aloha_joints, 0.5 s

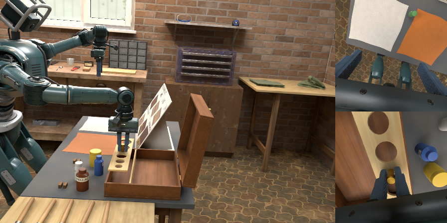R joints 80 56 -81 68 -96 88 -72, 535 -436 918, 0 -1 -100, -99 11 0, 15. L joints 111 31 -87 102 111 -100 74, 406 92 1121, 0 0 -100, 0 -100 0, 110. Torso joints 395. Base. Camera 521 -1559 1404, 15 95 -28, 99 -14 7
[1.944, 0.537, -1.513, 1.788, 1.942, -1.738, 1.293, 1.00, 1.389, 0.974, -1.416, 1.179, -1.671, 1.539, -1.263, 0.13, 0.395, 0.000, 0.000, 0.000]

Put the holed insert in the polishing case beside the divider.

[1.944, 0.537, -1.512, 1.788, 1.942, -1.738, 1.294, 1.00, 1.329, 0.981, -1.424, 1.193, -1.691, 1.453, -1.253, 0.00, 0.395, 0.000, 0.000, 0.000]
